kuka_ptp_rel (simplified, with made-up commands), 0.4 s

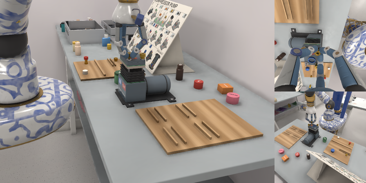R joints 77 51 106 122 -49 81 -106, 390 -23 164, 0 -1 -100, -90 44 0, 8, tips 0 -16 145, 4 3 145, -13 8 145. Torso joints 541. Base. Camera 167 -825 406, 28 87 -40, 96 -29 3

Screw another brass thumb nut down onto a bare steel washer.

PTP_REL {A1 2.11, A2 -7.54, A3 -2.55, A4 0.27, A5 5.29, A6 -5.75, A7 22.31}
GRIP(0.0)
